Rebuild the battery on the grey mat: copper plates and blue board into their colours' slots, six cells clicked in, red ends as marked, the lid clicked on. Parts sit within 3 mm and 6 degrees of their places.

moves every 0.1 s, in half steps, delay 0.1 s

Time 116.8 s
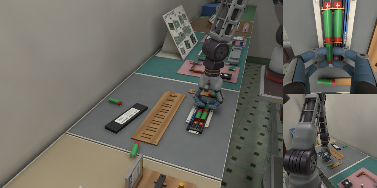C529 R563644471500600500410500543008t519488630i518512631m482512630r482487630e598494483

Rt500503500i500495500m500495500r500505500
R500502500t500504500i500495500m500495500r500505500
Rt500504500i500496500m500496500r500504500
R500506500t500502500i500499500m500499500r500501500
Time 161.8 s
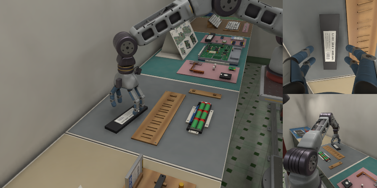C529 R479634457500600500582500442084t518450646i518550647m482550647r482449647e565538480

R500514500t500506500i500495500m500495500r500504500
R500526500t500505500
R500534500i500495500m500495500r500504500
R500538500t500501500i500496500m500496500r500504500
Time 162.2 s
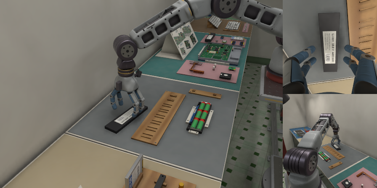C529 R479638457500600500581500441076t518455646i518546647m482546647r482452647e564539480

R500538500t500501500r500504500
R500530500t500502500r500504500
R500518500t500503500i500494500m500494500r500505500
R500508500t500510499i500484498m500484498r500515498
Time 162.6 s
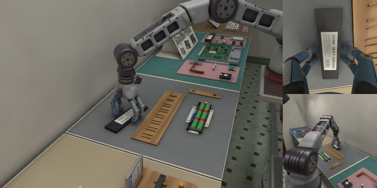C529 R479645457500600500581500441071t518456646i518543647m482543647r482457647e563543480

Rt500502500i500497500m500497500r500503500
Rt500498500i500505500m500505500r500496500
Rt500501501i500502501m500501501r500499501
Rt500505500i500500501m500499500
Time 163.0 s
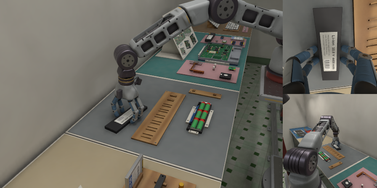C529 R479646457500600500581500441064t518459646i518539646m482539647r482460647e563544479

Rt500505500i500499500m500499500r500501500
Rt500505500i500501500m500501500r500499500
Rt500505500
Rt500505500
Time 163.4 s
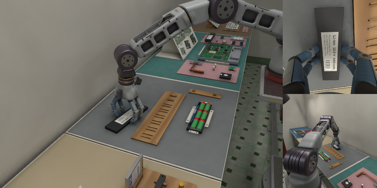C529 R479646457500600500581500441057t518465647i518538647m482538647r482461647e563544479

Ri500494499m500494499r500506499
Rt500511497i500480496m500480496r500520496
Rt500520494i500467491m500468491r500531491
Rt500524492i500466490m500467490r500531491
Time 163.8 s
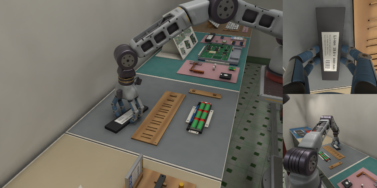C529 R479646457500600500581500441053t518467647i518536646m482535646r482466646e563544479

Rr500530491
Ri500468491
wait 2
R500486500
R500472500
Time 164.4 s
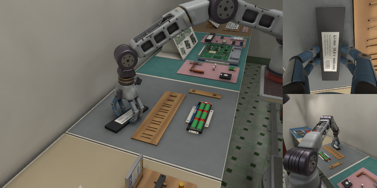C529 R479646457500600500581500441052t519468646i518536646m482535646r482467646e563544479

R502460500500504498500
R510458499500512498500
R530468499500532500500
R550486499502556500500
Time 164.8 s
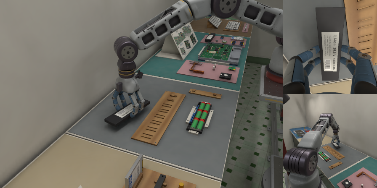C529 R481637457500600500577500436052t519468646i518536646m482535646r482467646e564539480

R570498501502580500500
R584500500500596500500
R592498499500602500500
R592500499500604500500
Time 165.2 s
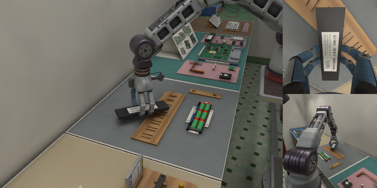C529 R496637457500600500526500403052t519468646i518536646m482535646r482467646e572525480

R590500499500604500500
R591500501500604498500
R590498499500604498500
R590498499500604500500
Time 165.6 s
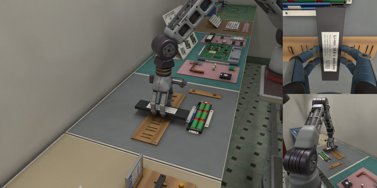C529 R516637457500600500451500413052t519468646i518536646m482535646r482467646e581512479

R590500499500604500500
R590500499500604498500
R588500499500604498500
R587500502500602500500
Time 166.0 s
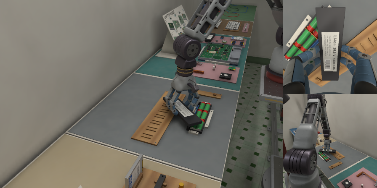C529 R535637457500600500404500471052t519468646i518536646m482535646r482467646e591502479

R580500500500592500500
R570500499500580500500
R546504499500554498500
R522508500500526498500
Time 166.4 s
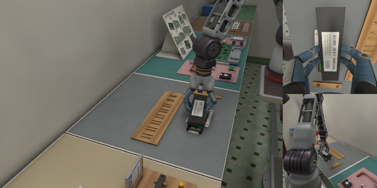C529 R552637457499600500406500534052t519468646i518536646m482535646r482467646e599495478

R506512501500510498500
R502510500
hold
hold
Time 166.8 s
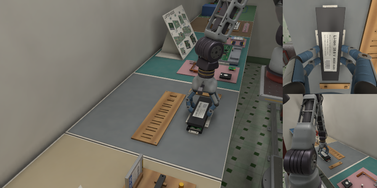C529 R553639457500600500409501541052t519468646i518536646m482535646r482467646e599496478

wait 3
R500504498
R500508496500498500500
R500510496
R500510498
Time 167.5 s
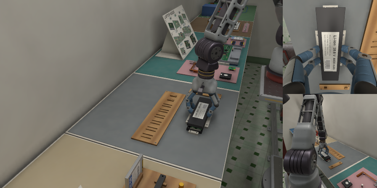C529 R553640456500600500408501540052t519468646i518536646m482535646r482467646e598496477

hold
R498504500502500500500
R498504500504500500500
R498504500504500498500
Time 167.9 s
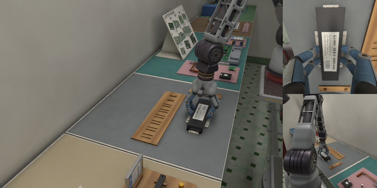C529 R553641456500600500408500540052t519468646i518536646m482535646r482467646e597497476

R500502502
R503502506
hold
R500504502498500502500
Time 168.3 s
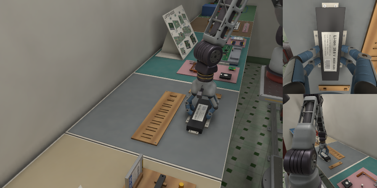C529 R553642457502600502408501540052t519468646i518536646m482535646r482467646e596498476

R500504500496500502500
R500504500
R500502500498500500500
R500502500
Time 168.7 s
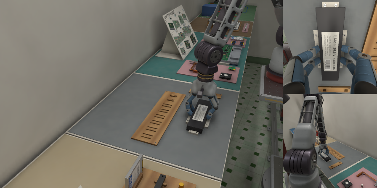C529 R553643457500600500408500540052t519468646i518536646m482535646r482467646e596498476

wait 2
Rt500512497i500483497m500483497r500515497
Rt500501500i500499500m500499500r500501500
Rt500499500i500501500m500501500r500499500
hold
Rt500499500
Ri500501500m500501500r500499500
Rt500498500i500502500m500502500r500498500
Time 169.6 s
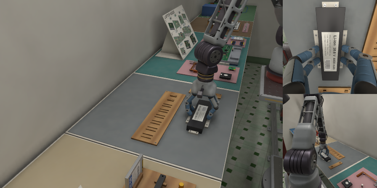C529 R553643457500600500408501540058t519465646i518539646m482538646r482464646e596498477

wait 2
Rt500498500i500499500m500499500
R500494500
R498484500
R498478500500500502500t500504501i500497501m500497501r500503501
R498478500i500495501m500495501r500504501
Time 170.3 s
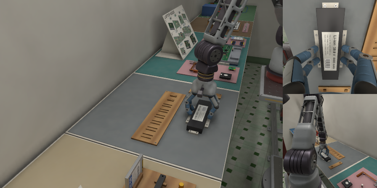C529 R553642457500600500408500540060t519462646i518539646m482538646r482463646e597497477

R500484500t500505500i500495500m500495500r500505500
Rt500506500i500495500m500495500r500505500
Rt500506500i500495500m500495500r500505500
Rt500506500i500495500m500495500r500505500
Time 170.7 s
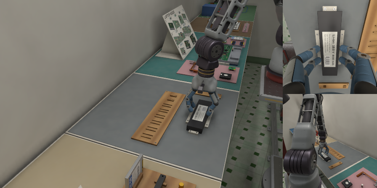C529 R553638457500600500408500540049t519468647i518534647m482533647r482468646e599495478

Rt500506500i500495500m500495500r500505500
Rt500506500i500495500m500495500r500505500
Rt500506500i500495500m500495500r500505500
Rt500506500i500495500m500495500r500505500
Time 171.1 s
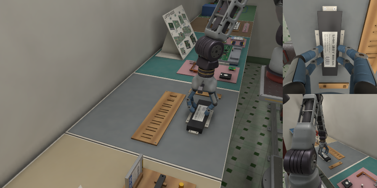C529 R553638457500600500408500540036t519476647i518528647m482527647r482474646e599495478

Rt500506500i500495500m500495500r500505500
Rt500506500i500495500m500495500r500505500
Rt500506500i500495500m500495500r500505500
R500502500t500506500i500495500m500495500r500505500
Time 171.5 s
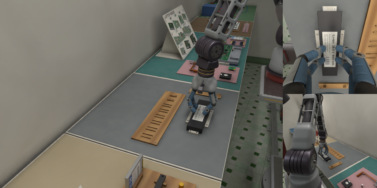C529 R553638457500600500408500540022t519484647i518522647m482521647r482479646e599495478

Rt500506500i500495500m500495500r500505500
Rt500506500i500495500m500495500r500505500
Rt500506500i500495500m500495500r500505500
Ri500495500m500495500r500505500
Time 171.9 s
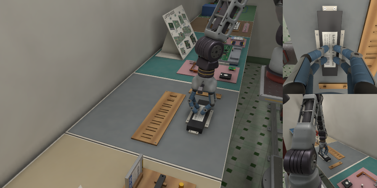C529 R553639457500600500408500540009t519491647i518516647m482515647r482485646e599495478

Ri500495500m500495500r500505500
R500502500i500495500m500495500r500505500
R500504500t500501500i500494500m500495500r500505500
R500510500i500494500m500494500r500505500
